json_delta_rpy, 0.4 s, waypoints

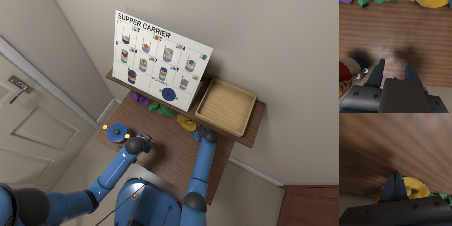R 655 -77 24, 30 29 -91, -69 72 0, 5. L 438 138 133, 33 0 -94, -17 -98 -6, 50. Base. Camera 293 -51 1037, 36 17 -92, 47 -88 2

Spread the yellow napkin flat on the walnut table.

{"right": {"position": {"x": -28.1, "y": -21.1, "z": 9.4}, "rotation": {"roll": -0.2, "pitch": 0.1, "yaw": -0.6}, "grip": 0.03}, "left": {"position": {"x": 0.1, "y": 0.4, "z": 0.3}}, "base": {"forward": 0.0, "left": 0.6, "turn_left": 0.0}}
